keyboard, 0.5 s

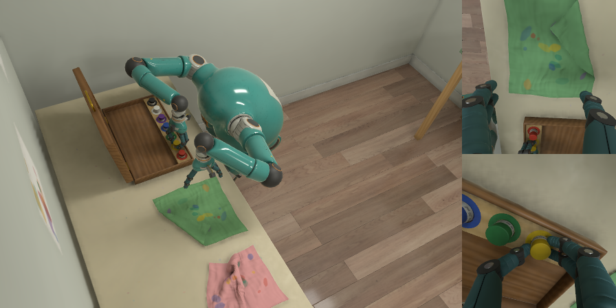R -140 1509 1260, -8 99 -11, 83 1 -55, 22, tips 0 -20 145, 12 20 146, -12 19 146. L -7 1397 984, 1 100 1, -89 1 -46, 126, tips 0 75 145, 12 -74 147, -12 -74 147. Base. Camera 1554, 6 78 62, 100 -8 0

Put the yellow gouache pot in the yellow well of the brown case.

R> r17 z5 thumb 0 -7 2 index 0 7 0 middle 0 7 1
